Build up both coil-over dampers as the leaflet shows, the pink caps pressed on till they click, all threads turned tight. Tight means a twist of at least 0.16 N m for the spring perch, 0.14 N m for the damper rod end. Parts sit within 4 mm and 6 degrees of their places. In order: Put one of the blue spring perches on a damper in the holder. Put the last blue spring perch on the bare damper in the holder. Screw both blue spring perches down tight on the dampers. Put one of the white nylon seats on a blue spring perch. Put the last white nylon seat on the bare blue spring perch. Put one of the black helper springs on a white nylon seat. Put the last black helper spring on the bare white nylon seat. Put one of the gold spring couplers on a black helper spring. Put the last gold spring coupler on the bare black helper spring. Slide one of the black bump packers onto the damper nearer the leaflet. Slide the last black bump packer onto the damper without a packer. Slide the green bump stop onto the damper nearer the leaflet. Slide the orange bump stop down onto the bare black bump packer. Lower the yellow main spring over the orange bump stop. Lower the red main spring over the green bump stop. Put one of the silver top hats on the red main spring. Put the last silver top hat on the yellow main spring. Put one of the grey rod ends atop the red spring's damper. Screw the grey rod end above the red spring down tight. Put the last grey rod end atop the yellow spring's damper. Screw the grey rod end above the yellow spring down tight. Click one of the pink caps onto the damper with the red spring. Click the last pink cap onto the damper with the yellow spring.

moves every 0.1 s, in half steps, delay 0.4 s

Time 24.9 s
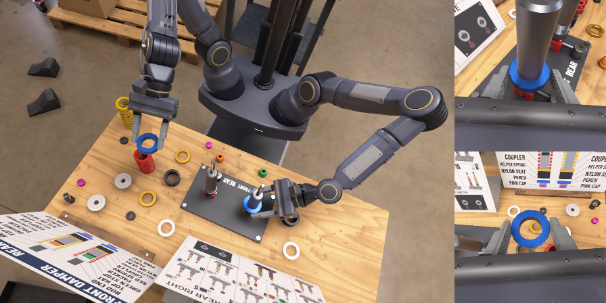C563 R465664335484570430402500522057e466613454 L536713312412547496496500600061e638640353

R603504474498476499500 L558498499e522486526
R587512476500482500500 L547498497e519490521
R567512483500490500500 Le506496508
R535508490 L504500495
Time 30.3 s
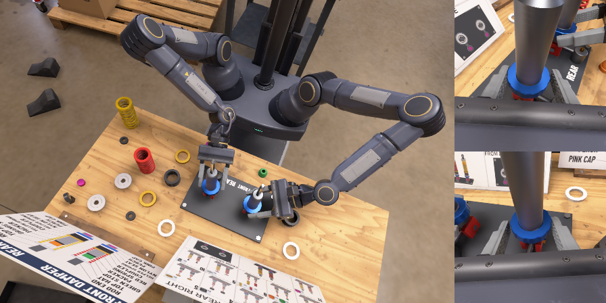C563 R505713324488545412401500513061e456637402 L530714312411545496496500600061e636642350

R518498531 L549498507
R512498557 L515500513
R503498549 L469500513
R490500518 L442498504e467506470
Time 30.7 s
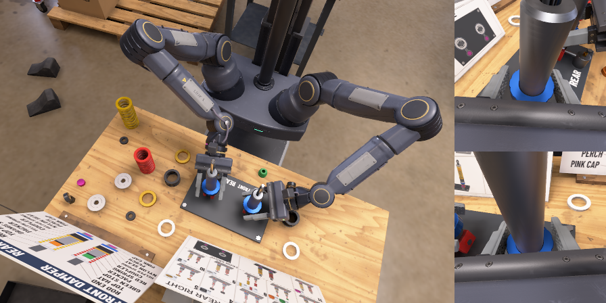C563 R504713317488545412401500514062e457639399 L534714311411545497496499600062e637642351

R483500473 L451498496e468504473
R488498446 L486498488
R500498456 L532498490
R513498490 L558498499
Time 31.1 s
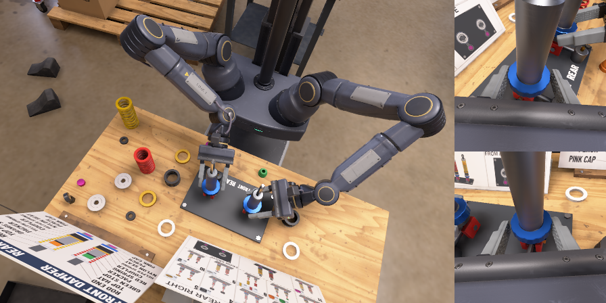C563 R505713325488545412401500513061e457638401 L532714312411545496495500600061e638642352

R518498531 L548498508
R514498558 L513498513
R502498548 L470498511
R490500518 L442498504
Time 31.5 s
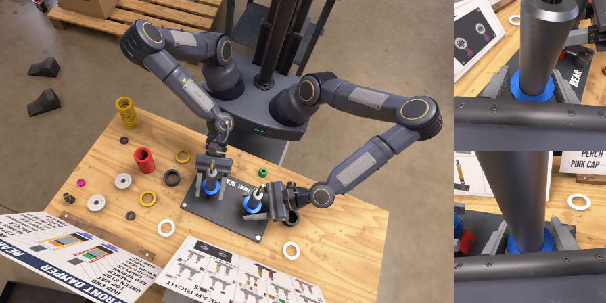C563 R504713317488545412401500514062e457640399 L534714311411545497496499600061e637641351

R483500473 L453498494
R488498446 L488500490
R500498456 L532500490
R512498489 L558498499
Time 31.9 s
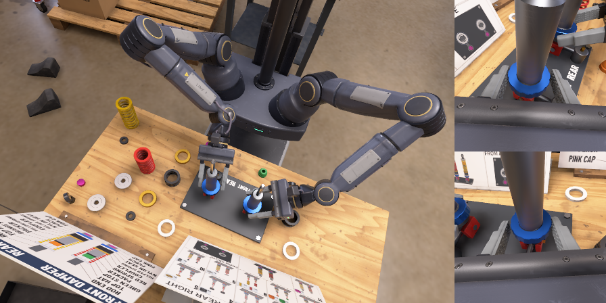C563 R505714324488545412401500513061e456638401 L530714312411545496495500600061e636642350

R517498530e510490501 L549498507
R512498557 L514500514
R503498549 L470500511
R490500518 L442498504
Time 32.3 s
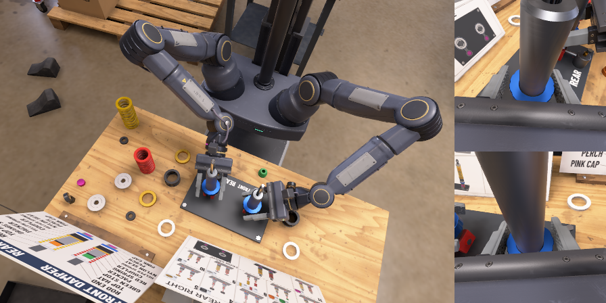C563 R504714316488546412401500513061e456640399 L532714311411545497496499600062e635642349

R485500474 L453498494
R488498446 L486498488
R500498456 L532498490
R512498489 L558498499
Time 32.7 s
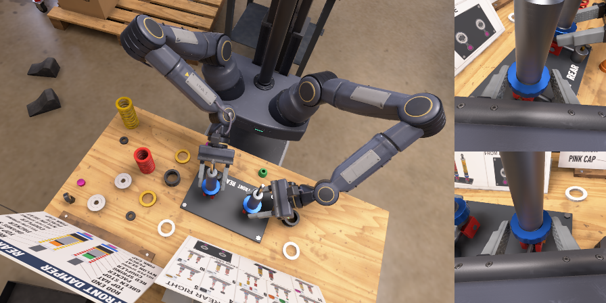C563 R505714325488545412401500513061e457638401 L532714312411545496495500600061e638642352

R518498531 L549498497
R512498557
R513498547
hold
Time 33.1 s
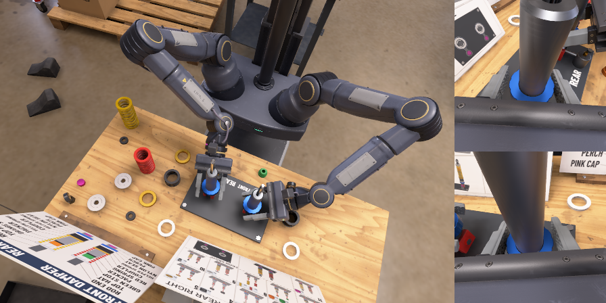C563 R504714316488546412401500513061e457639399 L532714311411545497496499600062e635643349

hold
hold
R495500503 L502500507e499494504
R487500500 L498500514
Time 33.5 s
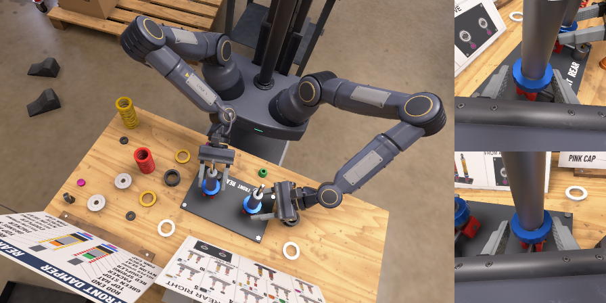C563 R506714325487545412401500514062e457638400 L536714311411545497497499600062e638642352

R485500472 L469498513
R489498444 L442498504
R500498453 L450498495
R513498490 L486498488
